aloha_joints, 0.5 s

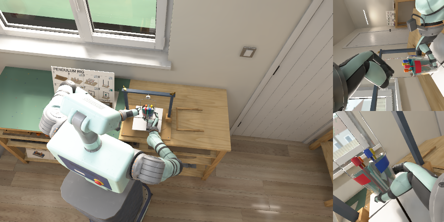R joints 27 21 -66 68 84 36 26, 486 -1 119, 40 90 -17, 91 -41 0, 66, tips 12 -1 105, 20 78 106, 5 77 106. L joints 57 42 -93 126 -1 -86 75, 409 39 265, 79 12 -60, -38 86 -34, 0, tips 18 -37 68, 14 -40 105, 5 -37 63. Torso joints 411. Base. Camera -264 -364 1486, 51 16 -84, 41 -91 7
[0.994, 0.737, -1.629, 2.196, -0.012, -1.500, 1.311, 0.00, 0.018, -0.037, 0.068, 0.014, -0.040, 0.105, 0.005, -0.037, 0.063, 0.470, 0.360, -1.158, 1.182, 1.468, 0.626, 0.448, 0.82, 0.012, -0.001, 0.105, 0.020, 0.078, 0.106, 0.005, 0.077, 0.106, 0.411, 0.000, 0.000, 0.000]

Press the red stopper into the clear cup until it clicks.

[0.939, 0.565, -1.571, 1.978, -0.026, -1.565, 1.402, 0.00, 0.018, -0.038, 0.068, 0.014, -0.041, 0.104, 0.005, -0.037, 0.063, 0.470, 0.360, -1.158, 1.183, 1.468, 0.627, 0.447, 0.64, 0.013, 0.012, 0.105, 0.019, 0.070, 0.106, 0.005, 0.072, 0.105, 0.411, 0.000, 0.000, 0.000]
